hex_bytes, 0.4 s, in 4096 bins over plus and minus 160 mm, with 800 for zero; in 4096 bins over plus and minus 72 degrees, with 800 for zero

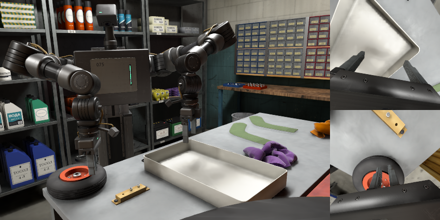R -250 379 793, 0 100 0, 5 0 -100, 19. L 91 340 1003, 0 100 0, 35 0 94, 110. Base. Camera 460, -1 23 97, 100 3 0

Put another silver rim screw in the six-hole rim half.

A2889A80080B7FD9C6D4D800800800800800800000800800800
